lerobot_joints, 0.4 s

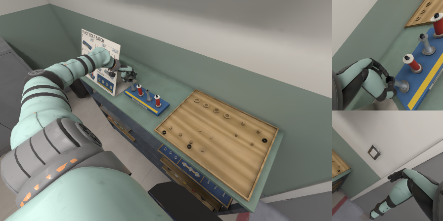R joints 103 99 -51 105 140 -117 75, 405 -350 507, 0 0 -100, 100 0 0, 81, tips 13 -10 103, 18 89 104, 3 90 105. L joints 13 84 -20 62 133 -56 -34, 432 638 94, 0 0 -100, -98 21 0, 9, tips 15 -24 91, 15 -52 92, 5 -38 53. Torso joints 279. Base. Head 40 47. Camera 98 52 581, 45 44 -77, 64 -76 -6
{"right_j1.pos": 103.5, "right_j2.pos": 99.0, "right_j3.pos": -50.9, "right_j4.pos": 105.3, "right_j5.pos": 139.7, "right_j6.pos": -117.2, "right_j7.pos": 74.7, "right_grip.pos": 100, "right_thumb_x.pos": 12.6, "right_thumb_y.pos": -10.4, "right_thumb_z.pos": 103.3, "right_index_x.pos": 17.8, "right_index_y.pos": 89.0, "right_index_z.pos": 104.3, "right_middle_x.pos": 3.4, "right_middle_y.pos": 89.6, "right_middle_z.pos": 105.3, "left_j1.pos": 12.7, "left_j2.pos": 84.0, "left_j3.pos": -19.6, "left_j4.pos": 62.1, "left_j5.pos": 133.2, "left_j6.pos": -55.7, "left_j7.pos": -33.7, "left_grip.pos": 11, "left_thumb_x.pos": 14.9, "left_thumb_y.pos": -23.8, "left_thumb_z.pos": 90.5, "left_index_x.pos": 15.0, "left_index_y.pos": -52.4, "left_index_z.pos": 91.7, "left_middle_x.pos": 5.4, "left_middle_y.pos": -37.7, "left_middle_z.pos": 53.1, "t1.pos": 278.8, "forward.pos": 0.0, "left.pos": 0.0, "turn_left.pos": 0.0, "pan.pos": 40.2, "tilt.pos": 46.9}

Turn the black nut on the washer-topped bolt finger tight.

{"right_j1.pos": 103.5, "right_j2.pos": 99.0, "right_j3.pos": -50.9, "right_j4.pos": 105.4, "right_j5.pos": 139.7, "right_j6.pos": -117.2, "right_j7.pos": 74.7, "right_grip.pos": 100, "right_thumb_x.pos": 12.6, "right_thumb_y.pos": -10.3, "right_thumb_z.pos": 103.3, "right_index_x.pos": 17.8, "right_index_y.pos": 89.0, "right_index_z.pos": 104.3, "right_middle_x.pos": 3.4, "right_middle_y.pos": 89.6, "right_middle_z.pos": 105.3, "left_j1.pos": 12.0, "left_j2.pos": 84.7, "left_j3.pos": -20.1, "left_j4.pos": 63.4, "left_j5.pos": 132.2, "left_j6.pos": -53.5, "left_j7.pos": -31.6, "left_grip.pos": 17, "left_thumb_x.pos": 13.9, "left_thumb_y.pos": -21.2, "left_thumb_z.pos": 90.7, "left_index_x.pos": 14.0, "left_index_y.pos": -57.3, "left_index_z.pos": 91.3, "left_middle_x.pos": 5.4, "left_middle_y.pos": -36.7, "left_middle_z.pos": 57.6, "t1.pos": 278.8, "forward.pos": 0.1, "left.pos": -0.2, "turn_left.pos": 0.0, "pan.pos": 40.2, "tilt.pos": 46.9}
